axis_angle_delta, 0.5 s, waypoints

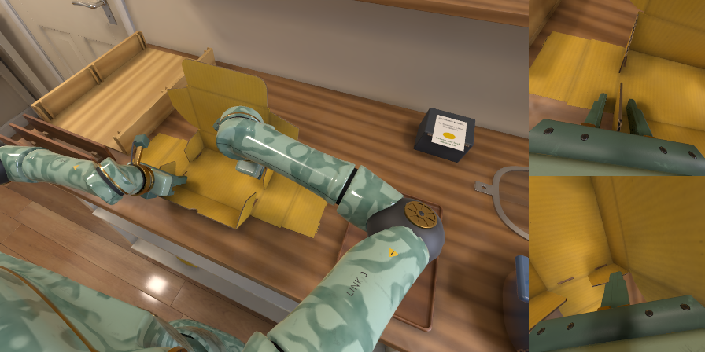R 537 -130 88, 47 -6 -88, 88 -9 47, 0. L 461 104 23, 64 -7 -76, -10 -99 0, 36. Base. Camera 144 -269 605, 55 20 -81, 32 -95 -3

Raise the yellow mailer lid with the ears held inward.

right position: 0.2 0.0 -0.5; rotation: 0.42 0.89 -0.14 0.2
left position: 5.7 -0.7 -0.1; rotation: 0.09 1.00 0.00 8.6; gripper: 2.6
base: 0.0 0.0 0.0
